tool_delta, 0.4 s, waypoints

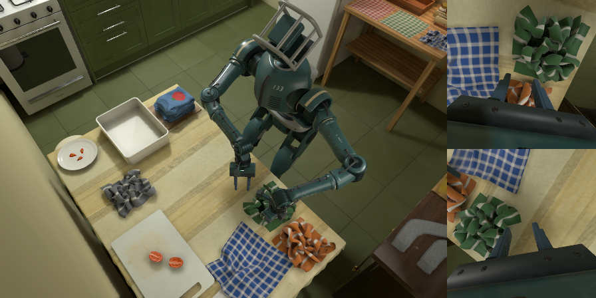R 92 1307 713, 1 91 -41, -100 5 8, 44. L 217 1302 569, -1 100 10, 77 -5 63, 44. Base. Camera 2180, 1 82 58, 100 -1 0

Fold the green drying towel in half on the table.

R506479560502501492500 L493501544499500505500 B500500500
